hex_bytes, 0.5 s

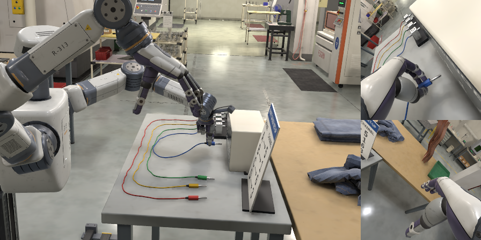R -19 251 860, 0 100 0, 99 0 11, 96, tips 15 -12 123, 21 106 124, 4 106 125, -13 107 122, -28 104 102. L 147 655 1763, 6 100 0, -6 0 -100, 10, tips 15 -35 124, 24 -60 125, 7 -60 125, -10 -43 56, -22 -42 51. Base. Camera 1562, 1 30 95, 100 -3 0

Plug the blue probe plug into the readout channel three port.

8008008008008008000008008008008008008008008008008008008008008008009777F981B8138047E3FFF800800800800800800800800800800800800800800800800800800
